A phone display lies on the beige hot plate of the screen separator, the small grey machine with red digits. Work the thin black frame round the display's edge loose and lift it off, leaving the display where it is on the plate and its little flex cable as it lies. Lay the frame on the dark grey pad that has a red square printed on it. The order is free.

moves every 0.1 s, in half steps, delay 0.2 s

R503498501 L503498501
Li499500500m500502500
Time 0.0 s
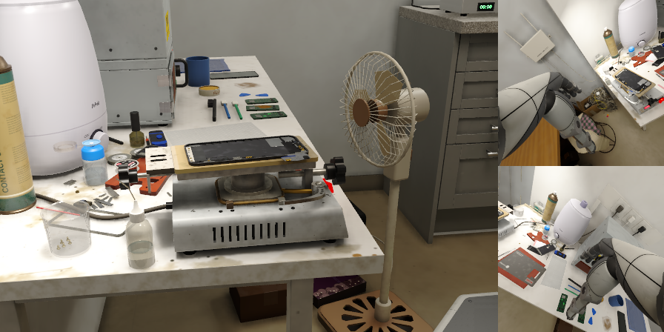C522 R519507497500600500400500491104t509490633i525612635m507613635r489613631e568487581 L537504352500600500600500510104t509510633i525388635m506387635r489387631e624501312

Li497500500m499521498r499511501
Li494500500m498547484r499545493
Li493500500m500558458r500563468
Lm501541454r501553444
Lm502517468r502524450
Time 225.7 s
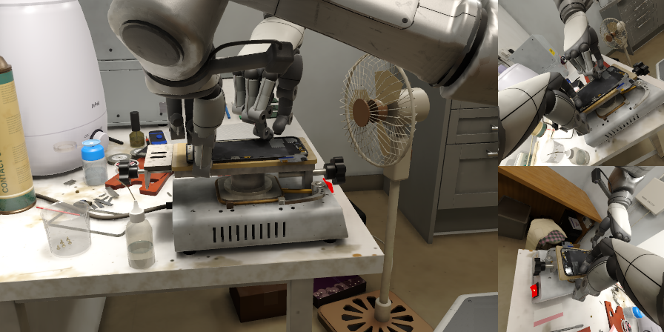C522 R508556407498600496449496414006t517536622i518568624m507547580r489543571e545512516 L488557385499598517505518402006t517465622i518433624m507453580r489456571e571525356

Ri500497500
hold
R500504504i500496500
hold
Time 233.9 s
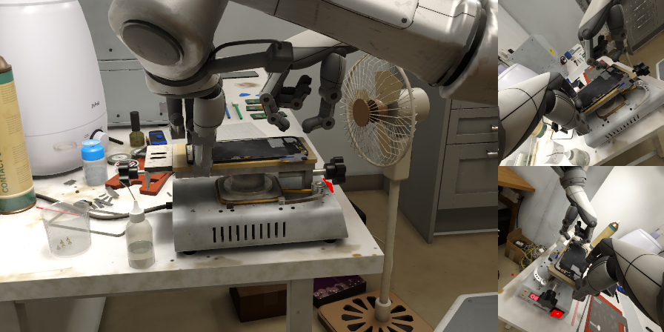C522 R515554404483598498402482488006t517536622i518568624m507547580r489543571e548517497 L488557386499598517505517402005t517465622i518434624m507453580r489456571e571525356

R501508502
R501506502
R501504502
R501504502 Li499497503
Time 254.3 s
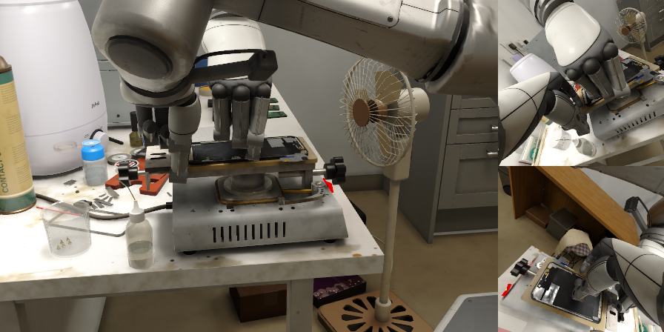C522 R501555389500599511505511401006t517536623i518568624m507547580r489543571e559500469 L480557384496598520518521404005t517465622i518434624m507453580r489456571e568522360

hold
hold
R502504504 Li498496504
R500508504500498500500
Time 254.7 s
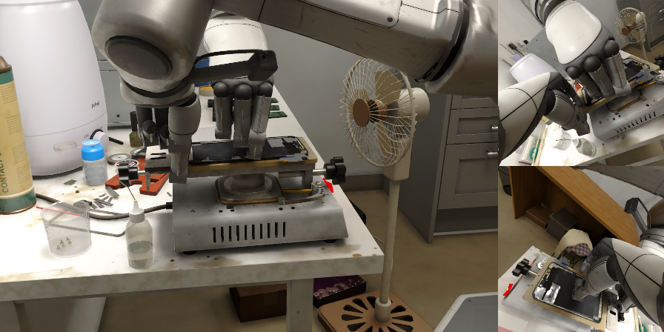C522 R501555389499599511505511401006t517536623i518568624m507547580r489543571e558499471 L480557384496598520518521404006t517465622i518434623m507453580r489456571e568522360

R502508504
R503506503
R502504505
hold
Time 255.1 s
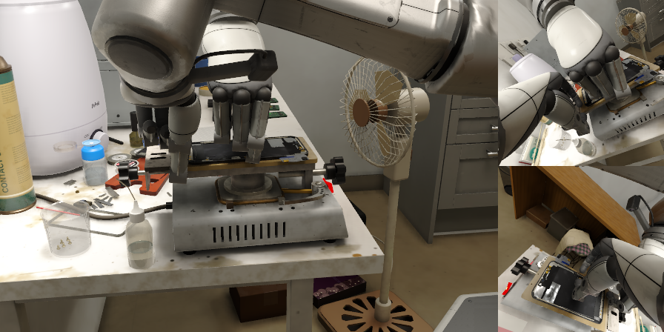C522 R501556389500599511505511401006t517536623i518568624m507547580r489543571e559500469 L480557384496598520518521404006t517465622i518433624m507453580r489456571e568522360

R503502507
R502502510
R503502512
R502502510i500497499
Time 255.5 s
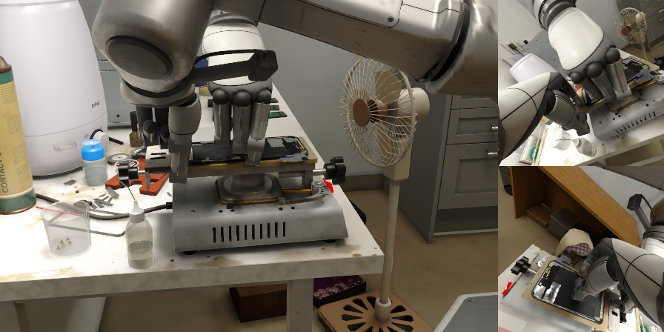C522 R501557389499599511505511401006t517536623i518568624m507547580r489543571e559501470 L480557384496598520518521404006t517465622i518433624m507453580r489456571e568522360

hold
R501504508i501495499
Ri501494499
hold
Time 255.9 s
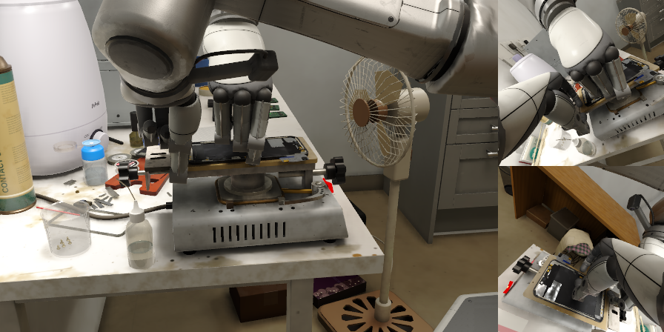C522 R501556389499599511506511401007t517535623i518570624m507547580r489543571e557501472 L480557384496598520518521404006t517465622i518433624m507453580r489456571e568522360

Ri501492498
R506502508
R509502509i501491498
R511502510i501491498e491494515 Li499496503
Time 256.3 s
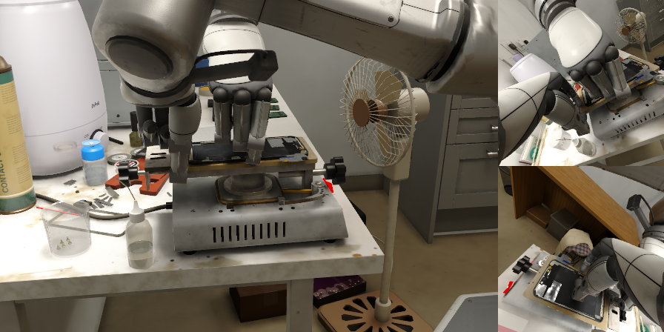C522 R501556389499599511505511401007t517535623i518570625m507547580r489543571e557501472 L480557384496598520518521404006t517465622i518433624m507453580r489456571e568522360

R513504509i501494498
R515502509i501494498
R515504509
R513502509
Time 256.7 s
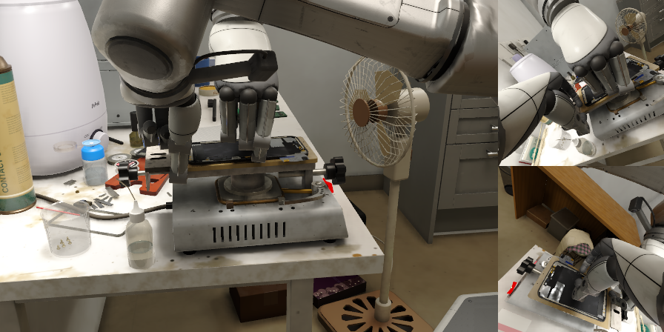C522 R503556390499599511505511401006t517535623i518568624m507547580r489543571e555499477 L480558384496598520518521404005t517465622i518434623m507453580r489456571e568522360

R512502508
R512504508i501493497
hold
R505502506i501493497 Li498494505
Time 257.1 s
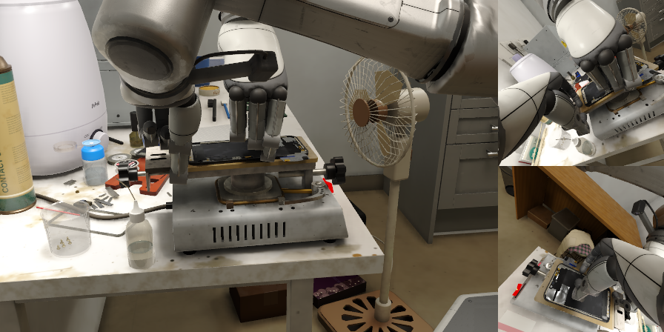C522 R505556391499599511505511401006t517535623i518568624m507547580r489543571e553499481 L480558384496598520518521404005t517465622i519434623m507453580r489456571e568522360

Ri501492497
hold
Li498493505
R501502506500498500500
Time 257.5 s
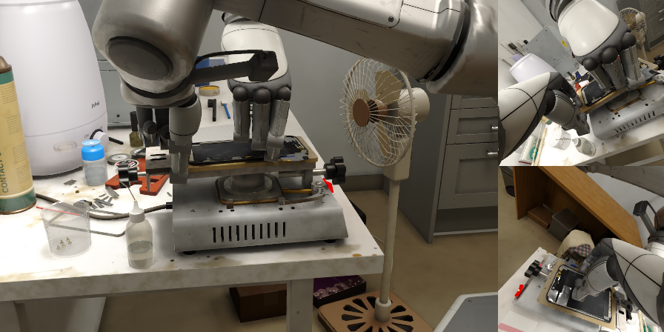C522 R506556391499599511505511401006t517535623i518567624m507547580r489543571e552499482 L480558383496598520518520404005t517465622i519435623m507453580r489456571e568522360

R496502506500490500500i501492497
R491502504500484500500 Li498492505
R488500503500482500500i501491497
R483492501498478501500e551510409
R492496506500482500500
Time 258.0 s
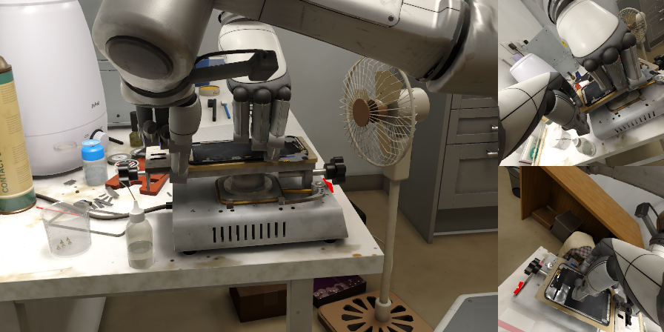C522 R505556390499599510512510401006t517535623i518567623m507547580r489543571e554500478 L480557384496598520518521404006t517465622i518433624m507453580r489456571e568522360

R510508508i500499500 Li499497504
R514506507i499506502e483502525
R513504509i499507502e479496531 L503518503i499499503
R514502507i499506502e487498519
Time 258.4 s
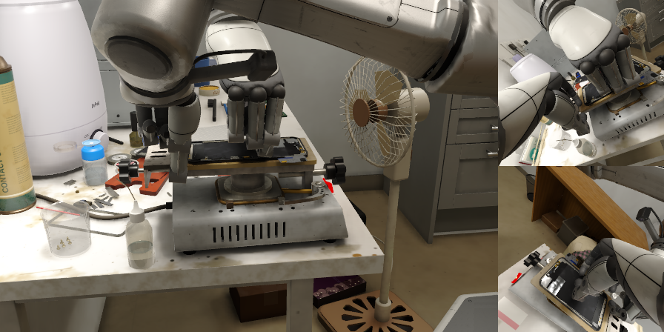C522 R503556390498599510523510403002t517535623i519560621m507547580r489543571e560501468 L480557384496598520518521404007t517465622i518430625m507453580r489456571e568522360

R512502503i499506503e494506511 Li499499502e495500509
R510504502e497508503 Li499499502e499492507
Ri499506503 Li499499502
Ri499506503 L504518500497500499500i499499502
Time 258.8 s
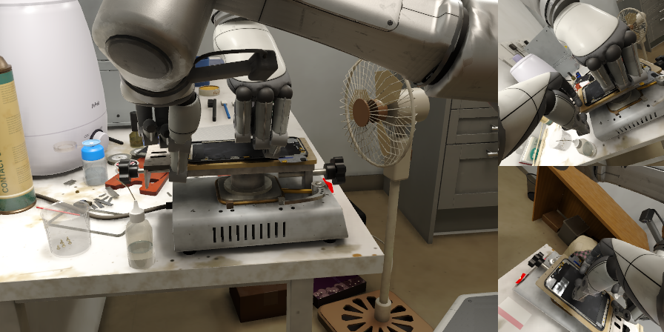C522 R505556391497599510523510403004t517535623i519564622m507547580r489543571e556500474 L480557384496598520518521404006t517465622i518432625m507453580r489456571e568524359

Ri499506503 Li499500502
R504504500i498507503
hold
R504502500i498508504 Li499500502
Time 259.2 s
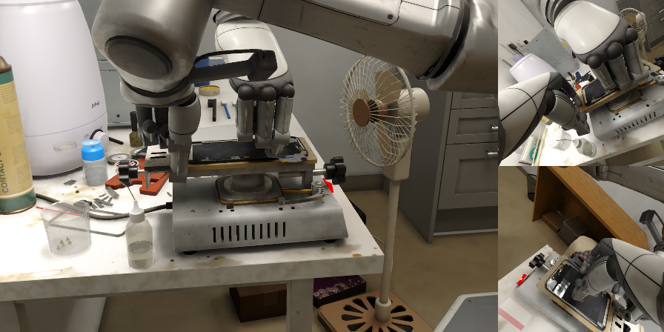C522 R506556391497599510523510403004t517535623i519564622m507547580r489543571e556500475 L480557384496598520518521404006t517465622i518432624m507453580r489456571e568522359

R502496499497500499500
R498494495495500498500i498508504
R493496494492500497500
R493502494
R495506498i501497498
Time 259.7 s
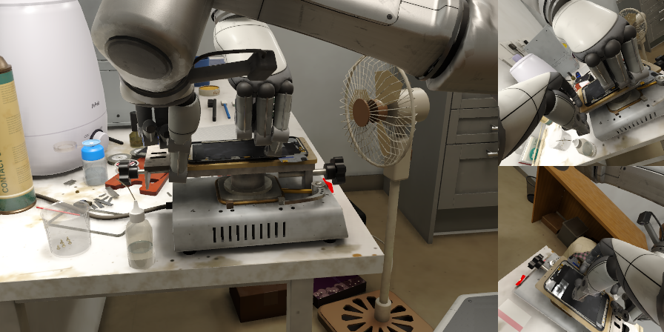C522 R505555391498600508523508403006t517535623i518568625m507547580r489543571e556500474 L480557384496598520518521404006t517465622i518433624m507453580r489456571e568522359

R500508500i501495498 Li499499503
R502506504i501496498 L504518500
R503504507
R504502509i500499499
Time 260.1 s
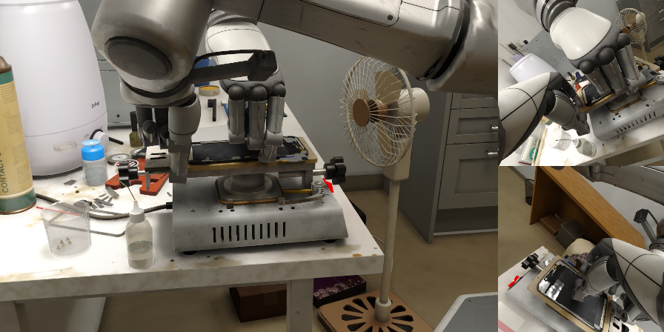C522 R503556389499600506523506403007t517535623i518570625m507547580r489543571e560501467 L480557384496598520518521404005t517465622i518434623m507453580r489456571e568522359

R502502510t500499500
R502502510i500498499 Li499497503
Ri500496499
hold
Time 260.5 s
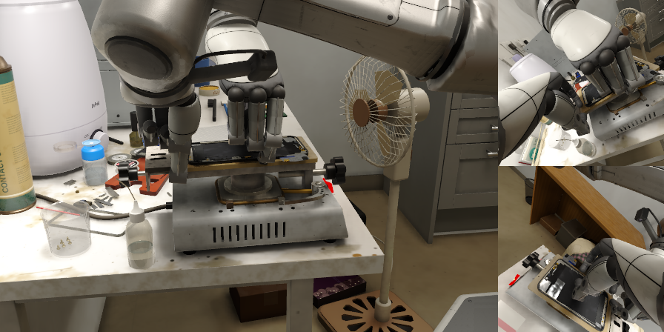C522 R503557390499600506523506403006t517536622i518570625m507547580r489543571e559501469 L480557384496598520518521404005t517465622i518435623m507453580r489456571e568522359

Ri501495498 Li499496503
Rt500499500i501494498
Li499496504
Ri501493498
R504500509503500501500t500499501
R506500508505500502500i501492497 Li499495504
R509500509i501491497 Li498495504
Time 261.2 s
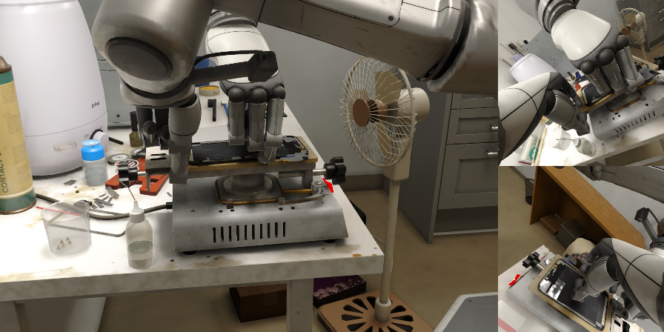C522 R503557390499600506523506403007t517535622i518570625m507547580r489543571e558501470 L480558384496598520518521404005t517465622i519435623m507453580r489456571e568522359

R510500508
R509502511i501490496 Li498494505
R511502510t500501500i502489496
R511502510 Li498493505
